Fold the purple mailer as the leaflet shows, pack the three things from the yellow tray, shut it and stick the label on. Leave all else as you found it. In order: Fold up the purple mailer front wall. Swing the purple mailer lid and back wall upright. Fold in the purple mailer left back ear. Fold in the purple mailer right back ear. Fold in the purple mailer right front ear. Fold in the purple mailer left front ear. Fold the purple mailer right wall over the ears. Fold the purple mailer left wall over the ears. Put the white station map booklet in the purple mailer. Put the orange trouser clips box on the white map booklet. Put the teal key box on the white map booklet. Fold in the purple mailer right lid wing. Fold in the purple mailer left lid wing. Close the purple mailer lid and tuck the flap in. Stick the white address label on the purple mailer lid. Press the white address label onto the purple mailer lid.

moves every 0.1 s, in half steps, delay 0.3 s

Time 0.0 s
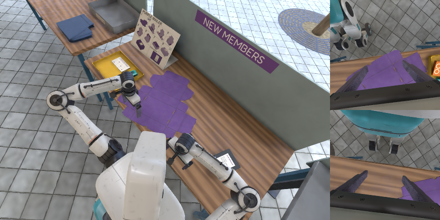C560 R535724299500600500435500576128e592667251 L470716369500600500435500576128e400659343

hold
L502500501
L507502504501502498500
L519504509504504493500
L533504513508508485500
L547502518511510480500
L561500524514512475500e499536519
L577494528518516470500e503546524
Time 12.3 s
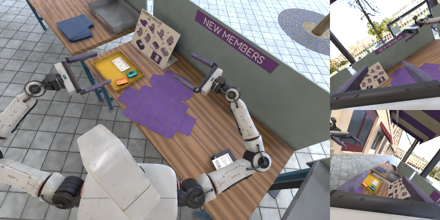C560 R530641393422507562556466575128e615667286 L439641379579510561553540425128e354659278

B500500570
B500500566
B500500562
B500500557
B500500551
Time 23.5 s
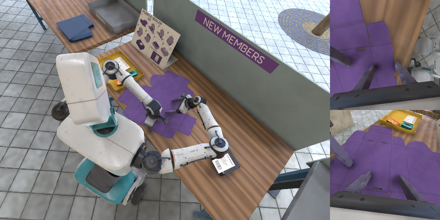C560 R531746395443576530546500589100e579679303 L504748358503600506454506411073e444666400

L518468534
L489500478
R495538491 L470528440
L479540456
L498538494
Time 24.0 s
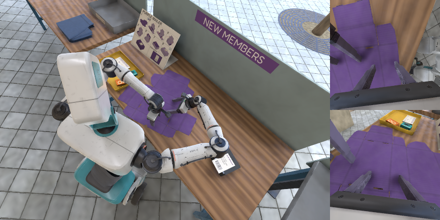C560 R531746396443576530546500589099e579679303 L507739364504600508455508411070e443662400

L511524524
L519504538
L516478533
L514458527
L512458519
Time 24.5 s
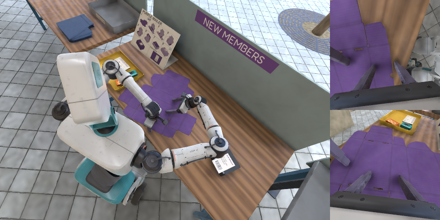C560 R531746396443576530546500589099e579679303 L504747358504600508455509411070e445665399

L512464526
L515470531
L518476534
L522482539
L523486543
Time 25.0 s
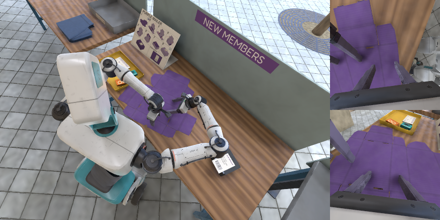C560 R531746396443576530546500589099e579679303 L507738365504600508455509411070e442662400

L522492546
L522498546
L521506542
L518512532
L503514503
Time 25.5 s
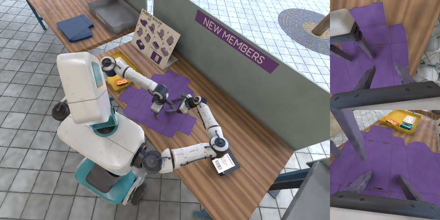C560 R531746396443576530546500589099e579679303 L513733375504600508455509411070e442661401

L488512472
L479512458
L479512456498500501460
L480510460491500505460
L484508467484500509460
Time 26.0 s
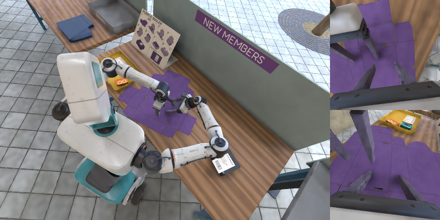C560 R531746396443576530546500589099e579679303 L514735378504600508455509411070e442663401

L491504482487500506460
L498502494494500502476
hold
L502502501500500500470
hold
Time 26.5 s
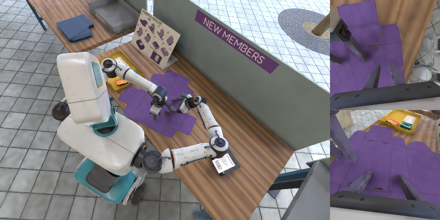C560 R531746396443576530546500589099e579679303 L509737369500600501454501411030e442665402

hold
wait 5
L501504504
hold
L503502503
hold
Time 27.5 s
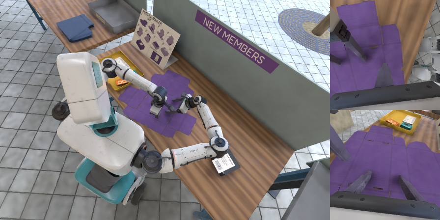C560 R531746396443576530546500589099e579679303 L509737368500600500454501411000e442665402

hold
L491510482504500499540
L478518461508500498540
L474522453509500495540e504484493
L477520457507502496540
